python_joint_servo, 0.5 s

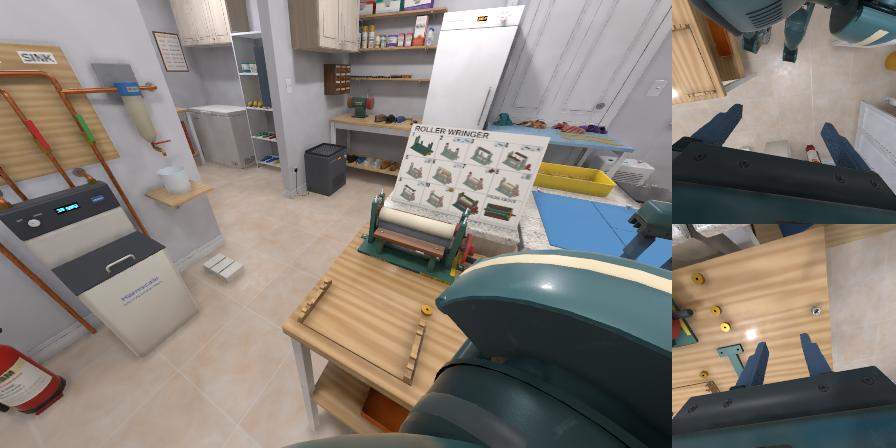R joints 76 140 -82 80 -79 91 9, -31 -713 200, 0 -1 -100, -93 -37 0, 45. L joints 153 38 -101 113 -34 98 -106, 260 124 418, 0 0 -100, 0 100 0, 110. Torso joints 385. Base. Head -39 34. Camera 98 -55 511, 64 -51 -57, -62 -78 0
right.servo_j([1.321, 2.445, -1.423, 1.395, -1.385, 1.581, 0.158])
right.gripper.move(0.045)
left.servo_j([2.675, 0.664, -1.766, 1.971, -0.586, 1.713, -1.849])
left.gripper.move(0.110)
torso.move(0.385)
base.move(0.000, 0.000, 0.000)
head.move(-0.674, 0.601)

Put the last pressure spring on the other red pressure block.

right.servo_j([1.454, 2.462, -1.598, 1.173, -1.455, 1.503, -0.101])
left.servo_j([2.675, 0.663, -1.766, 1.969, -0.586, 1.714, -1.850])
